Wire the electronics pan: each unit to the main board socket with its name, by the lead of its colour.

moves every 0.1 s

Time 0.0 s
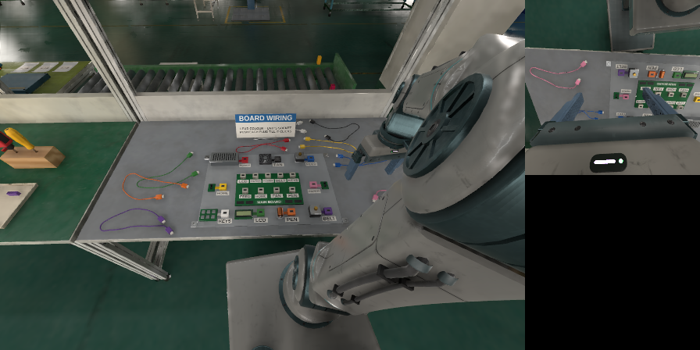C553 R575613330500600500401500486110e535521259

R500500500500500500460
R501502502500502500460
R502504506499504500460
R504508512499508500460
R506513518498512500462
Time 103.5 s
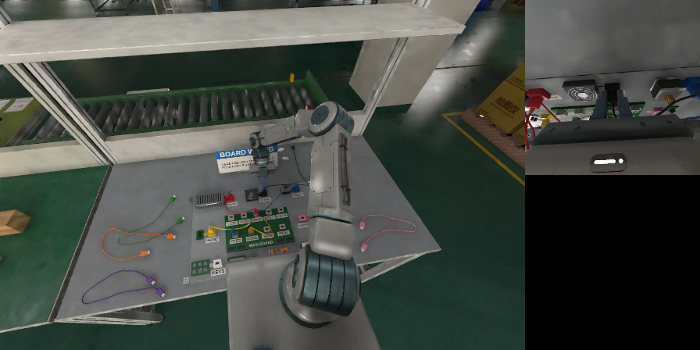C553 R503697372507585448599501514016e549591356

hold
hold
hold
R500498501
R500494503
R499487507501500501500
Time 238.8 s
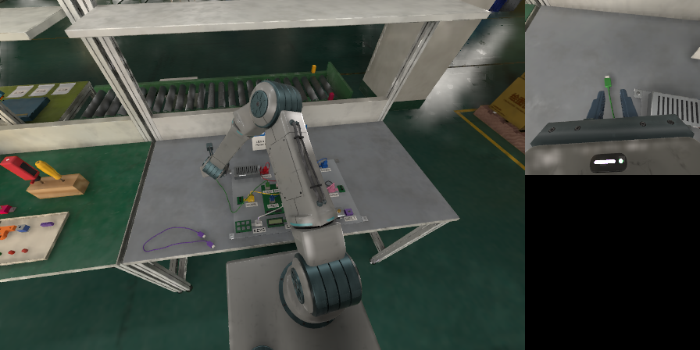C553 R445687395476574562593499537027e510572347

R496518502516497508500
R498513501514497507500
R500508500511497505500
R500504500508498503500
R500502500504499502500
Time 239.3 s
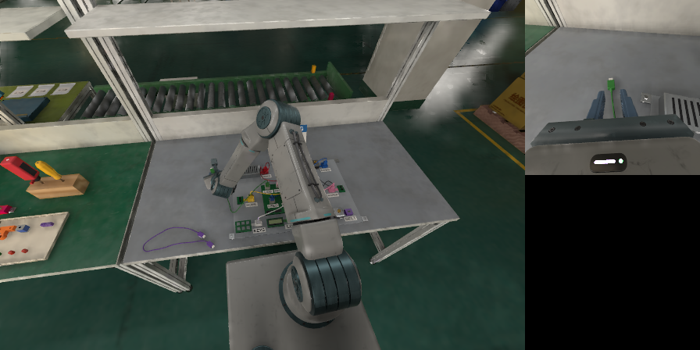C553 R444693396466556575591500542027e512587354

R500501500502500501500
hold
hold
hold
R498501504
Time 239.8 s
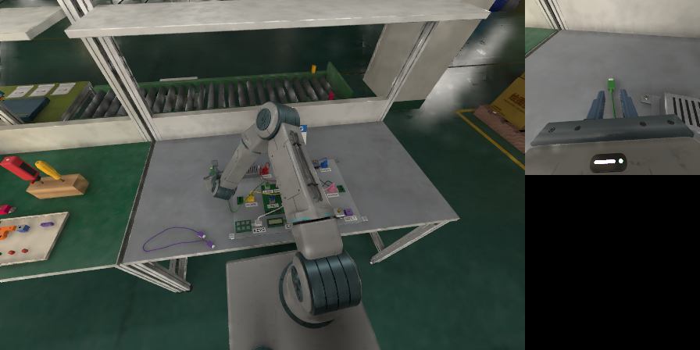C553 R443694396465553577591499542027e512588354

R496502509
R493504513
R491505515
R491508515
R493510514
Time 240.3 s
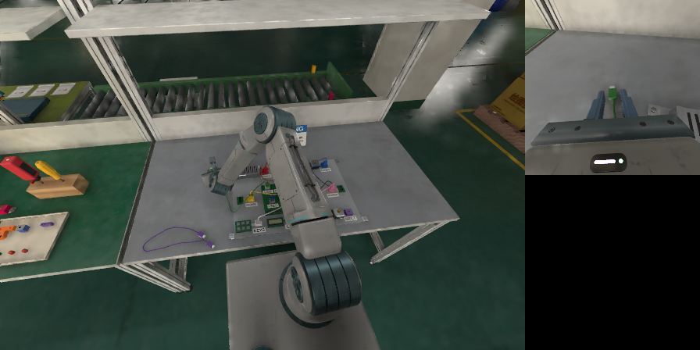C553 R439697404465553577591499542027e510592355

R495509510
R497508505
R499505503
hold
R500501500
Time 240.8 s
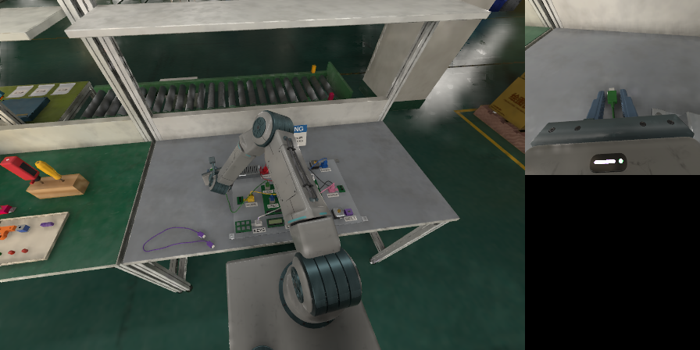C553 R438700406465553577591499542027e509596356

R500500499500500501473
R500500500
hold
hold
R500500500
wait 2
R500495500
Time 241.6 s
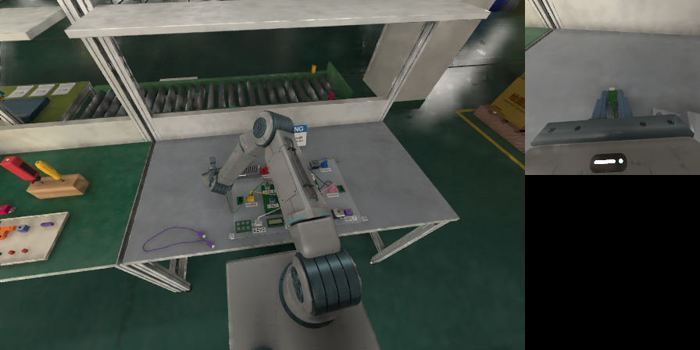C553 R438700406465553577591500542016e509597356

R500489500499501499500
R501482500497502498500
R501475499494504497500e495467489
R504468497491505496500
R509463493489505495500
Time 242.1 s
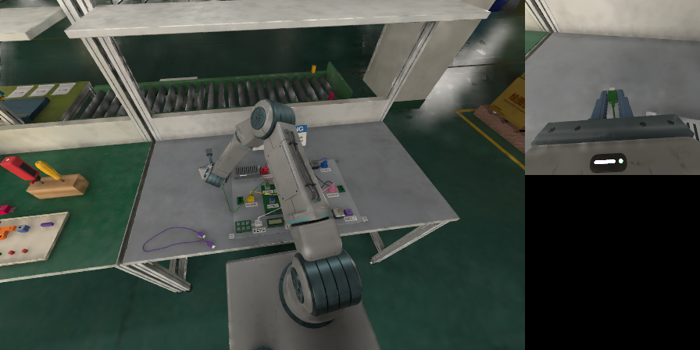C553 R439689405471561574593500537017e509583351

R518464487488505495500
R526468482487504495500
R533477477487504495500
R538486474487504495500
R540493472487503495500
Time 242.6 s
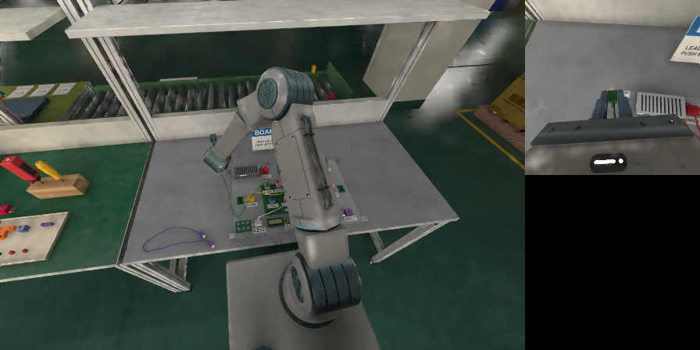C553 R453674395482578559595500530016e514558339

R541497472487503496500
R541499471486503496500
R541500471486503496500
R541500471486503496500
R541500471486502496500
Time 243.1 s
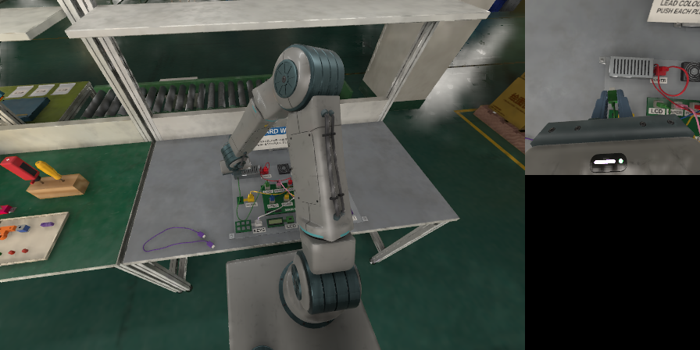C553 R475673379490592539597500525016e522546329

R541499471486502496500
R541499471486502496500
R541500471486502496500
R541500471486502497500
R541499471486502497500
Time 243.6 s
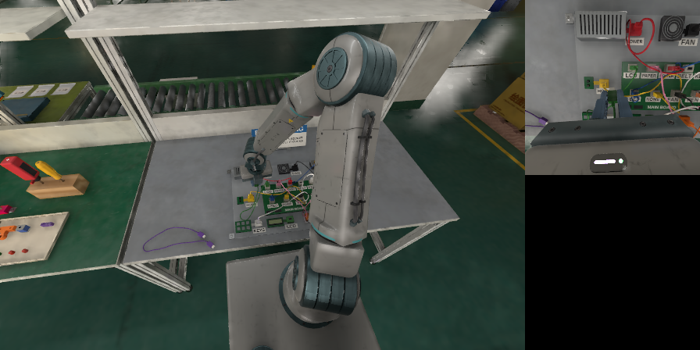C553 R497672363497599515598500521016e540542324

R540499471486502497500e539502495
R539500471486502497500e537503494
R540501471486502497500e533503494
R539504472486502497500e530505496
R537510473486502497500e527510501
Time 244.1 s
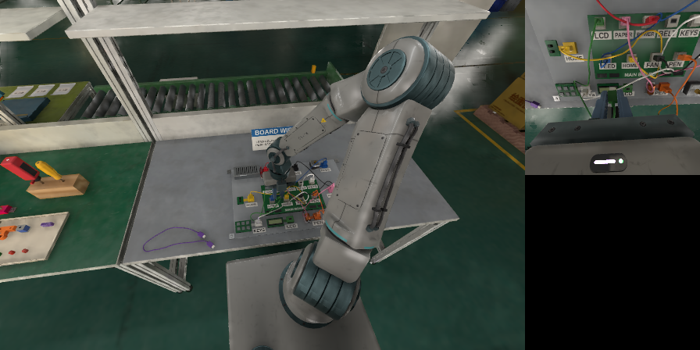C553 R519672347502599489599500517016e558543321

R532519477487501497500e523518511
R525526482487501498500e518525521
R516528489486502498500e513532528
R507527495486502497500e508535530
R502521499487501497500
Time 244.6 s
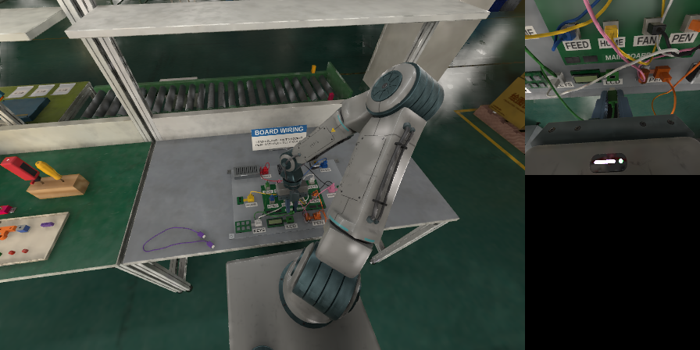C553 R530684339505594466599500514016e568558332

R500515500488501498500
R500510500489502499500
R500506500492501499500
R500502500495500499500
hold
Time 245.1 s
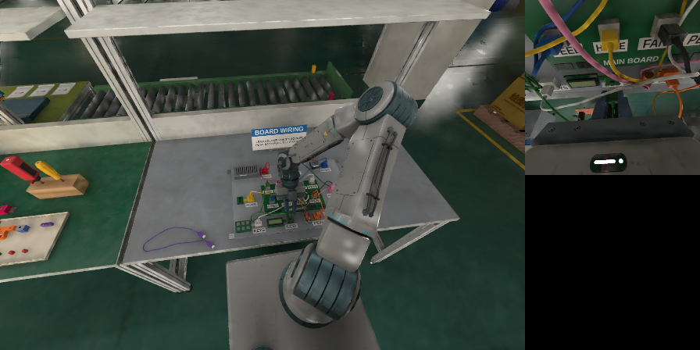C553 R530691338507585448599500512016e569569340

R500500500
hold
hold
R501504501499501499500
R502508502499502498500
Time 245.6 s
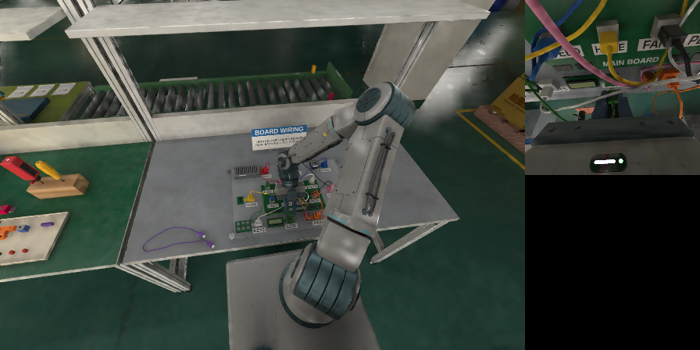C553 R531692339507584446599499511016e569570341

R501508502
R500506501
R500505500
R500505500
R500505500
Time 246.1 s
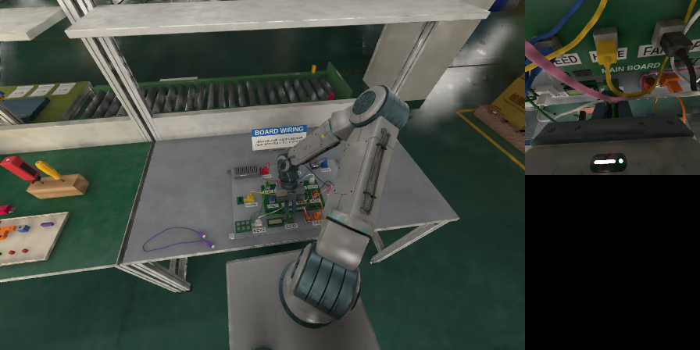C553 R531695339508584446599498511016e568573343

R500506501
R500511500
R500515500502500500500
R501515500503500500500
R501514500
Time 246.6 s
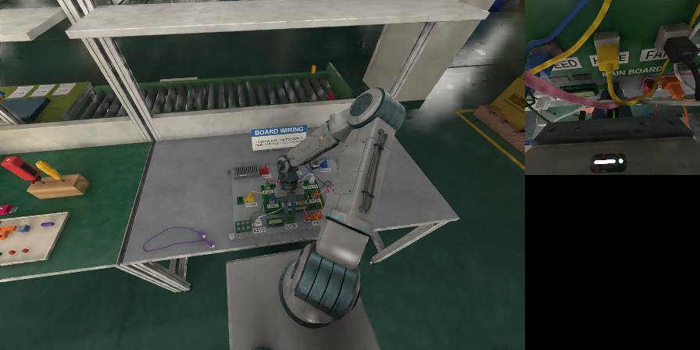C553 R531697340508584446599498511017e568575345

R501514500503500500500
R501512500
R500506500502500500500
R500501500501500500500
R500500500
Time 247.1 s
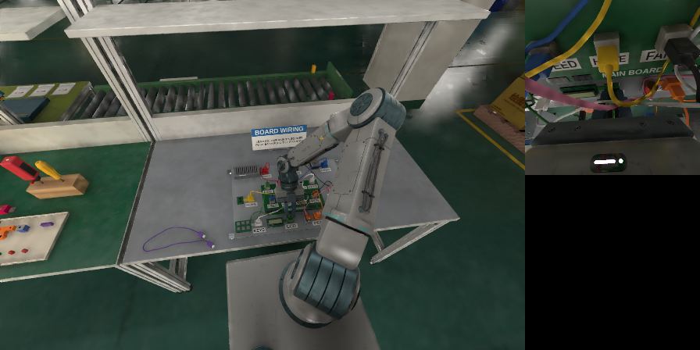C553 R531697339507584446599498511016e568575344

hold
hold
R500500500500500500511
hold
hold
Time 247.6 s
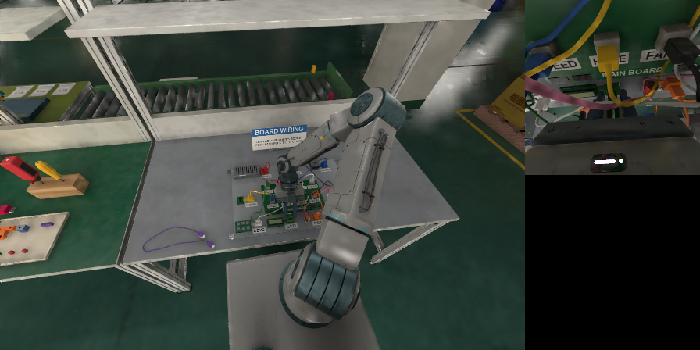C553 R531697339507584446599498511027e568575344

hold
R500497502
R500494504
R499490506500499500500
R499486508500498500500
R499484508500494500500
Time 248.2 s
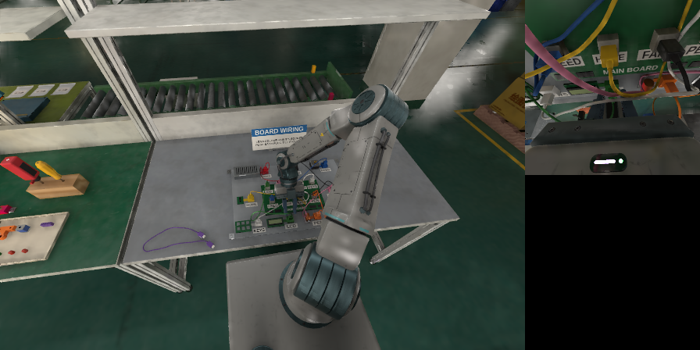C553 R530693342508584446599498512027e568572342

R499484506501490500500
R499483505501486500500
R499483504501484500500
R500483503502482501500
R500482502502481501500
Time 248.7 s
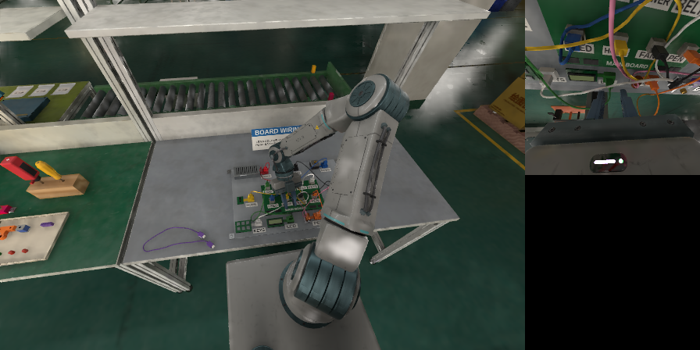C553 R530684344520585451594498535027e563565340

R497483501502481501500
R494484501502482502500
R490486500502482502500
R487489500502481502500e490491497
R485492499502481502500e490494498
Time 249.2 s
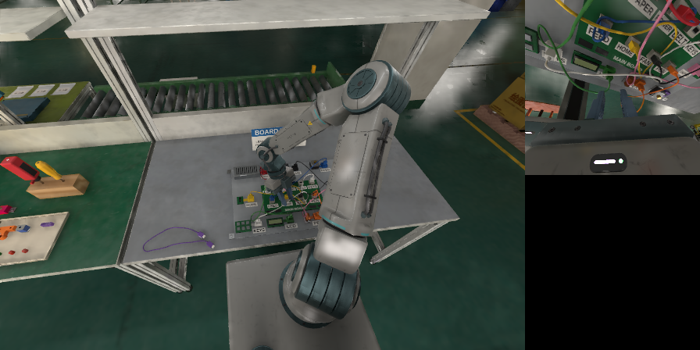C553 R526675345533588466573498568027e557557336

R484495499502482503500
R483497498502482503500
R482497498502482504500
R482498498502482504500
R483499498502482504500
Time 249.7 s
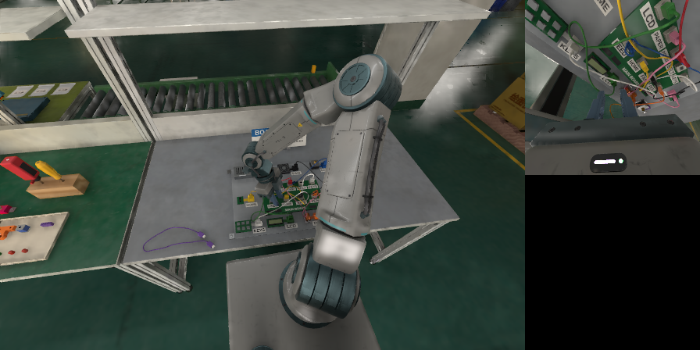C553 R516673344537591482545499589027e551554335

R482500499501482504500
R482500499501482505500
R482500498501482505500
R482500497501482505500
R482501497500482506500e499501502
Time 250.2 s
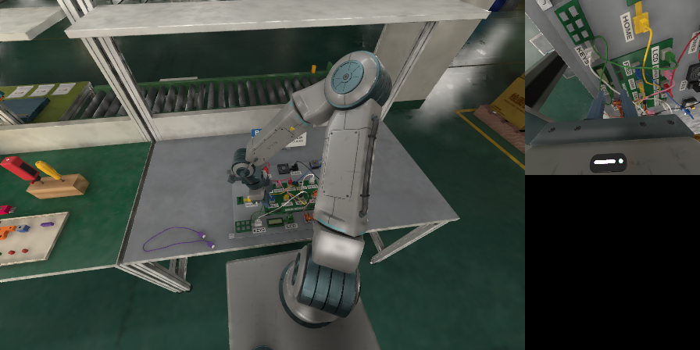C553 R507673343533594496516499599027e546553335

R483501498500482506500e502502502
R484501498499482506500
R482501497499482506500
R482501496499482506500
R482501496498482506500
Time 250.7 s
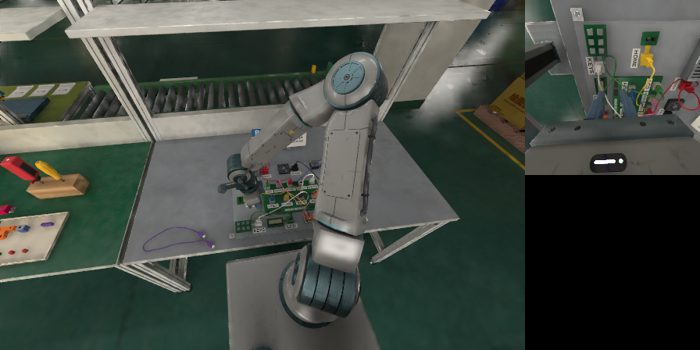C553 R498673342523597505481500598027e546554336

R483501496498483506500
R483501496497483507500
R483501496497483507500
R483501495496483506500e508511508
R483501495496482506500
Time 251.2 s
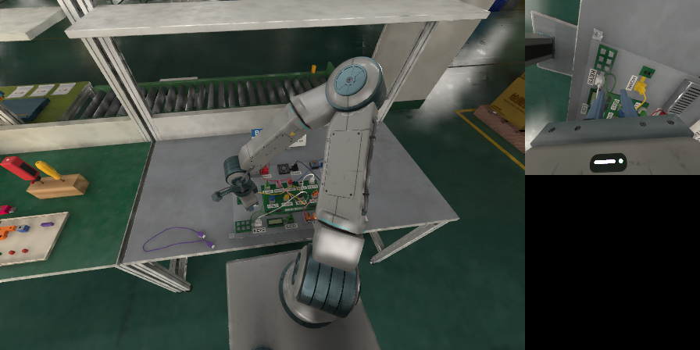C553 R488674339509599505450500587027e549557339

R483501495495482506500
R483500494495483506500
R483500494494483505500
R483501494494483505500
R483501494494483505500
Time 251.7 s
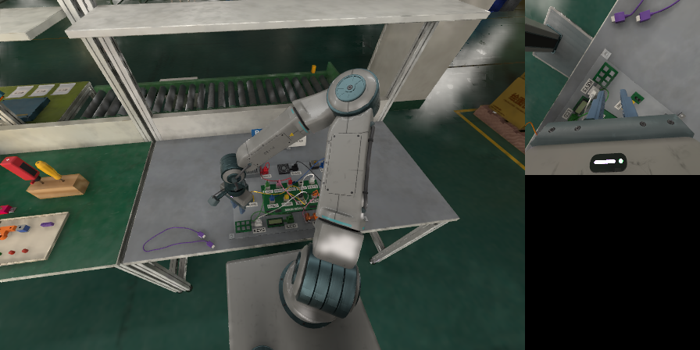C553 R478674336497600496422500562027e552565344

R483501493493483505500
R484501493493483504500
R484501492492483504500e499526514
R483501492492484503500e497529515
R483501493492484503500e493527513
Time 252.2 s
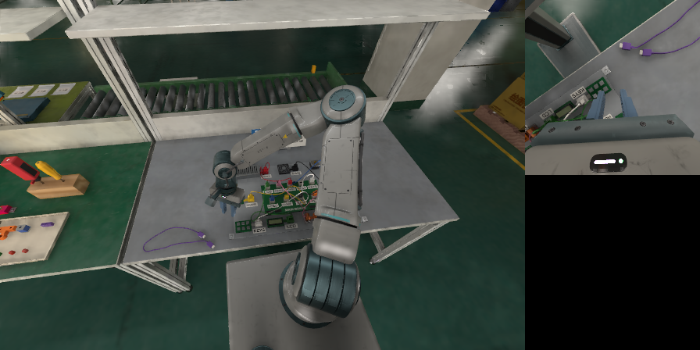C553 R468675332493598480406500534027e551578351

R484501492492483502500
R484501492491483502500
R484501492491484501500
R484501492491484501500
R484501491491484500500
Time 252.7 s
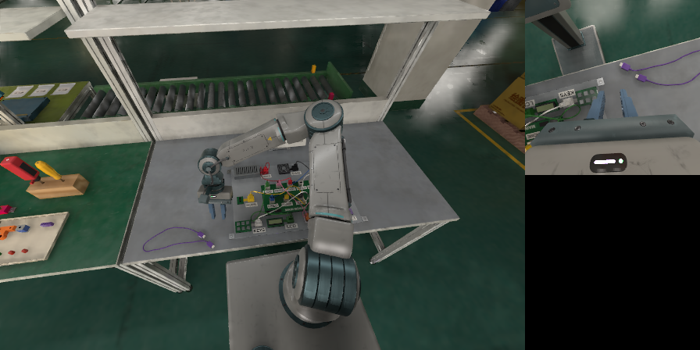C553 R460675328498594465400501506027e543591357

R484502492490484499500
R484503492490484499500
R484503492491484499500
R485504492491484498500
R485506493491484497500
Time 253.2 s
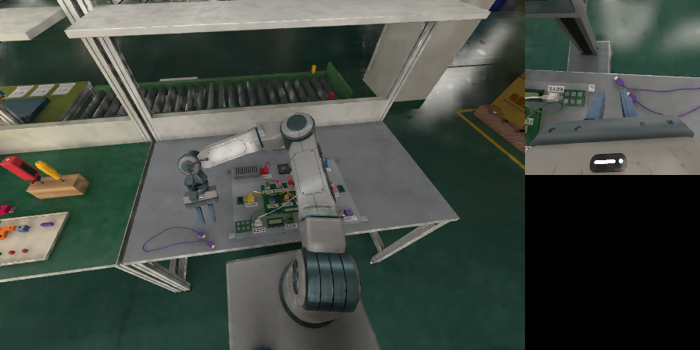C553 R451677323515585449404500472027e527603360

R485507493491484496500
R486508493491484496500
R487510493491484495500
R489512494491484495500
R490514495492484494500
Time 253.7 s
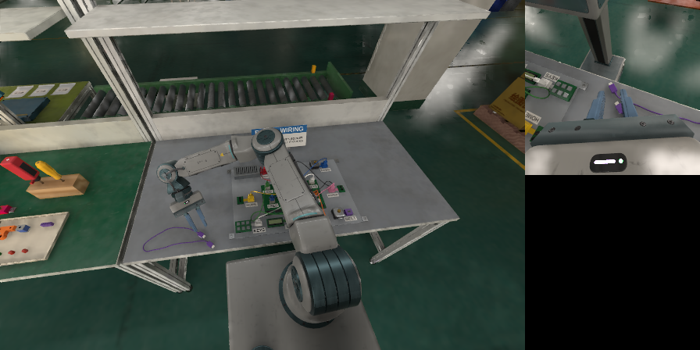C553 R443682320538572443417500444027e506615357

R493516496492484494500
R495517497492485493500
R498516499493485493500
R500515499494486493500e469511483
R500512499495488494500e471503483
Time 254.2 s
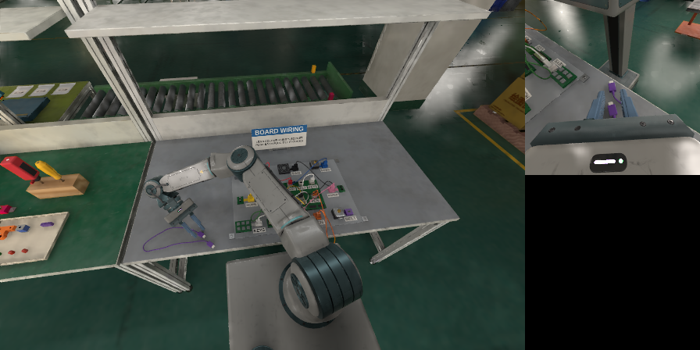C553 R441690318561559447434500425027e487625349

R499507500497491495500e478501486
R500504501498494497500e487499491
Re493496496
R500500500500499500500
hold
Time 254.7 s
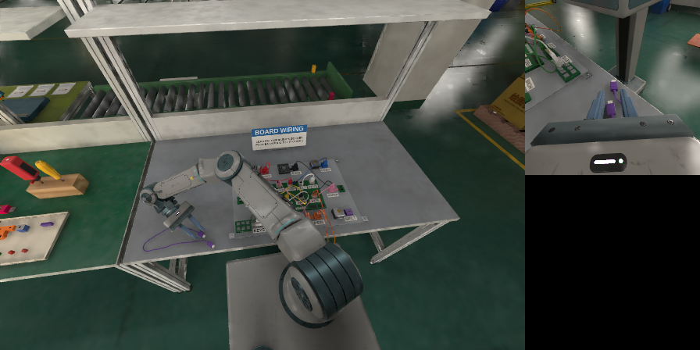C553 R441693318570552452444500417027e480624344

hold
hold
R504502497
R508503494
R512505491
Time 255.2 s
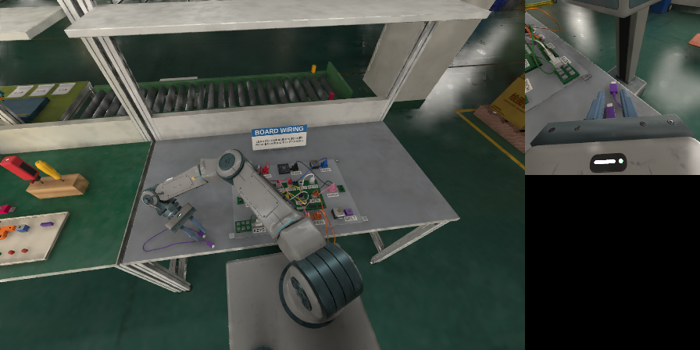C553 R443694317570553452444500417027e481624345

R514507489
R514509490
R512510491
R508510493
R505508496500501500500
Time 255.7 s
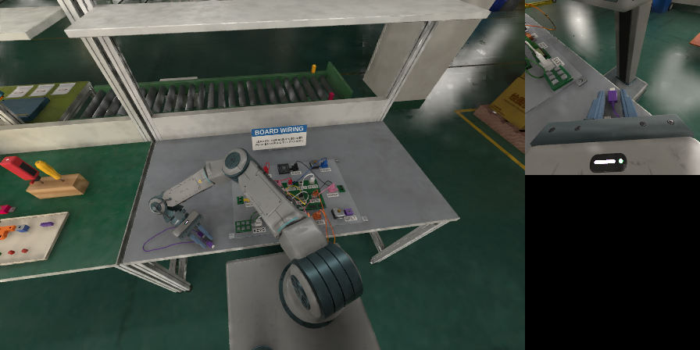C553 R449699312570553452444500417027e485626348

R503505499
R502503500
hold
hold
R500500500500500500473
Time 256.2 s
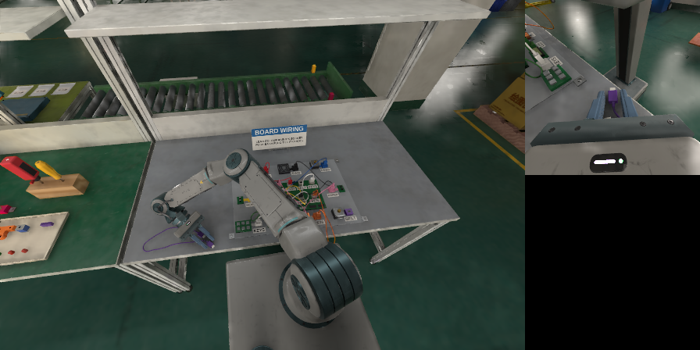C553 R450700312570553452443500418027e486627348

hold
hold
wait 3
R500495500501500501500
R500489500501500502500
R500481500502501504500
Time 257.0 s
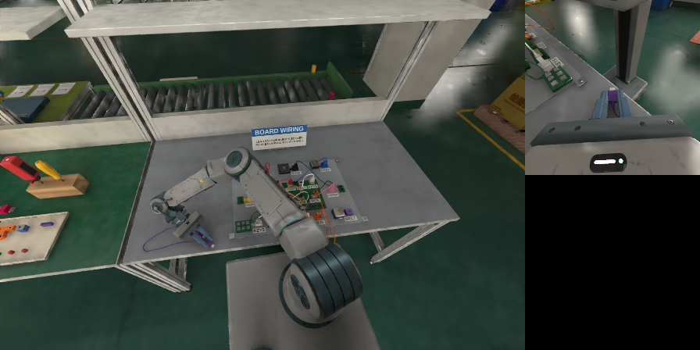C553 R450698312569554452443500418016e487625349

R501475500504502506500
R504468503506504509500
R509463506508505510500
R517463512508505511500
R524467517508504511500
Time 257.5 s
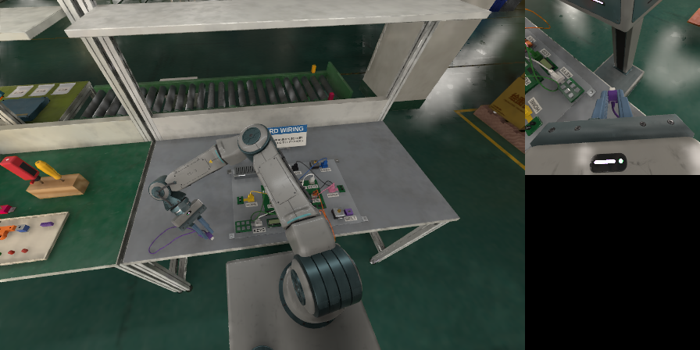C553 R452683313558568455439500421016e501605355

R530476522508504510500
R534484525509505510500
R536492527509505510500
R538496528509505510500
R538498528509505510500
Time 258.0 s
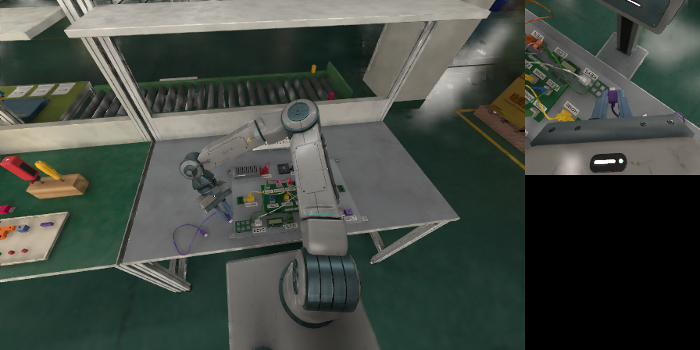C553 R472673328537586465431500428016e532589357

R538499527509505509500
R538499527509505509500
R537499527510505509500
R537499527510505509500
R537499528510505509500
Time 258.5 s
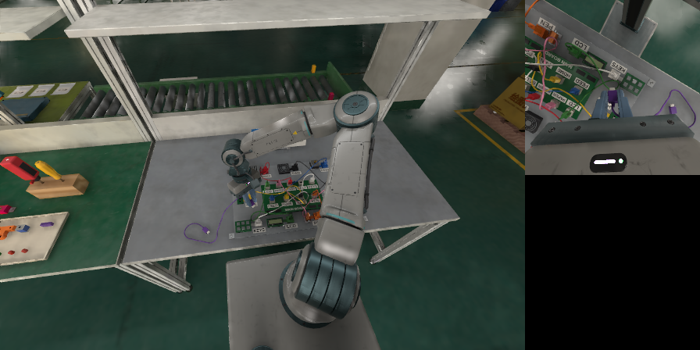C553 R491672341519596478425500434016e563579348

R538499528511506508500
R538499527511506508500
R537499527511506508500e546497470
R537499528511506508500
R537499528511507507500
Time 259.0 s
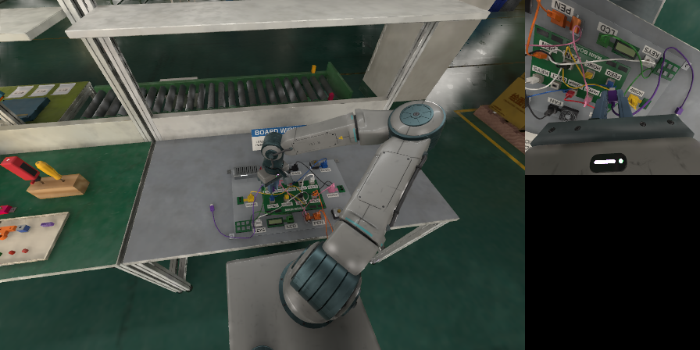C553 R514672358501600499417500444016e589576331

R537499527511507507500
R537499527511507506500e533505467
R537500528511507506500
R537503528511507506500
R536507526511508505500
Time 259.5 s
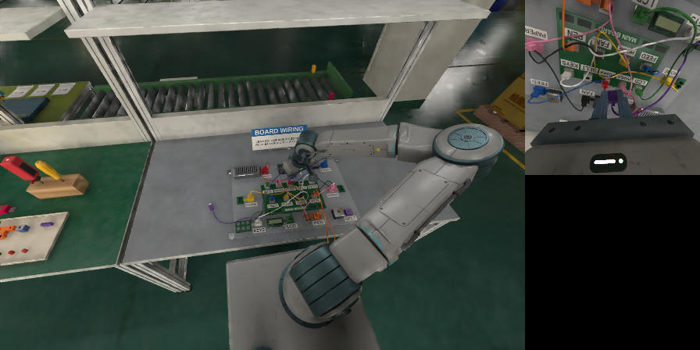C553 R535672373490597520410500455016e606579314

R532515524511509505500e521519481
R527523520511509505500e520526486
R518526513511509504500e516528491
R509526506510510503500e513531495
R502521502510511502500e512535496
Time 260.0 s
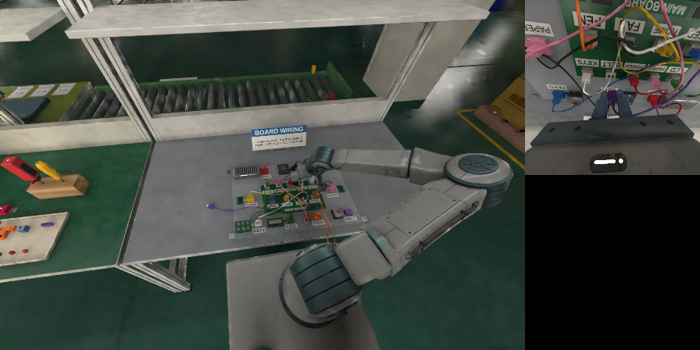C553 R547683382488591539405500470016e615592307

R500515501509511502500
R499509500507510502500
R500506500504508501500
R500503500502505500500
hold
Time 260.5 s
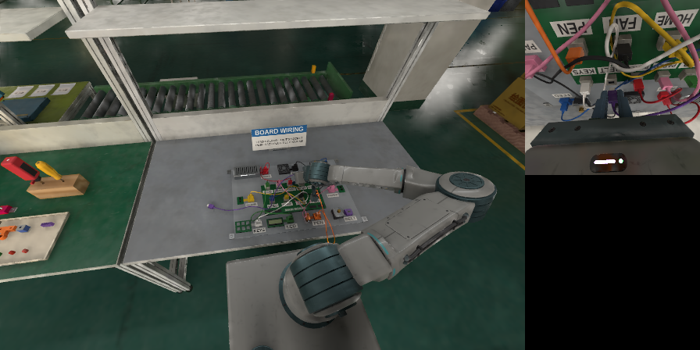C553 R548689382493585552401500487016e618605306

hold
R500500500
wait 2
R501503499
R501506498501500501500
R501507499
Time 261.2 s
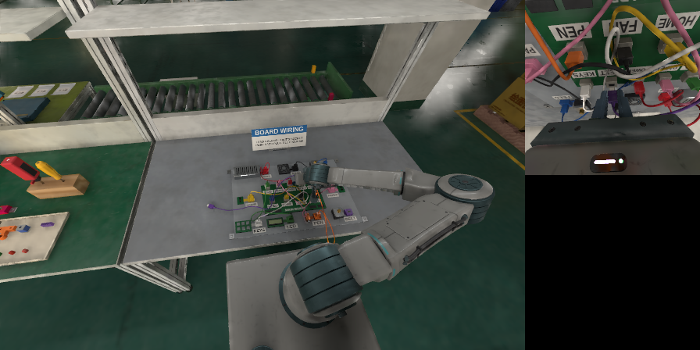C553 R548691382493585553401500488016e619606305

R501506500
R500505500
R499504500
R500504500
R500507500e501507500
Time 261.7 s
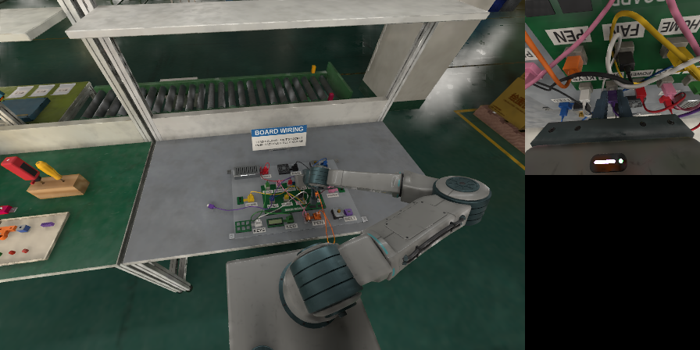C553 R548693382493585553401500488016e619608305

R500511500499500500500e499511502
R500515501497500500500e499510504
R500516501
R500513500
R500514500496501499500
